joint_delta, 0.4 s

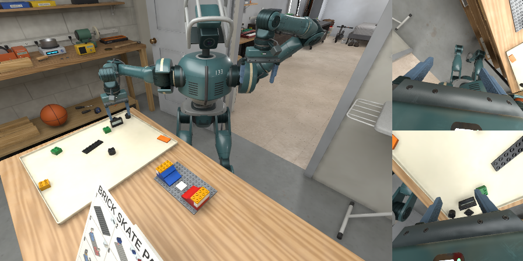R joints 91 117 -74 135 -78 102 -11, 209 -434 105, 0 1 -100, 51 -86 -1, 77. L joints -18 135 63 110 -37 100 -122, 295 192 321, 0 0 -100, 0 -100 0, 110. Torso joints 266. Base. Camera 1036 -51 626, -80 0 -60, 0 100 0

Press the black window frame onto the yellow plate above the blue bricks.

R449655477481472440215500 L501502501495501504499500 T497 B500500500
